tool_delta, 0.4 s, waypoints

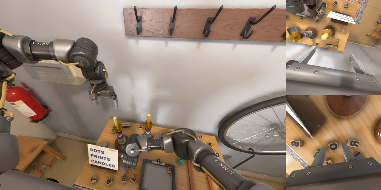R -90 767 188, -14 98 12, 63 0 77, 52. L -202 396 374, 0 100 0, -98 0 19, 110. Base. Camera 822, 0 65 76, 100 0 0

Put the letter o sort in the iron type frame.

R495500527501501494500 L500500500
